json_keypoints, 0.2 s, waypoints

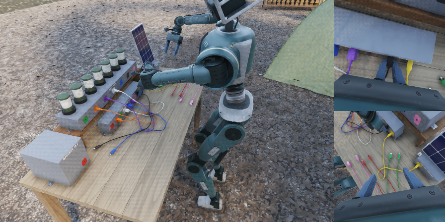R 417 -310 227, 20 43 -88, 91 -42 0, 75. L 548 -40 43, 39 0 -92, -1 -100 0, 17. Base. Camera -27 1058 813, 27 -75 -61, -95 -31 -5
{"right": {"points": [393.2, -361.8, 332.6, 374.3, -290.0, 227.0, 460.2, -330.2, 226.9]}, "left": {"points": [501.2, -39.9, 153.7, 547.6, -58.2, 43.1, 547.8, -21.4, 43.2]}, "base": [0.0, 0.0, 0.000]}

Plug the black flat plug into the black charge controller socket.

{"right": {"points": [393.1, -362.1, 332.3, 374.4, -290.3, 226.8, 460.1, -330.8, 226.6]}, "left": {"points": [505.0, -39.7, 153.9, 551.2, -49.8, 43.2, 551.4, -29.8, 43.2]}, "base": [-0.2, -0.2, 0.000]}
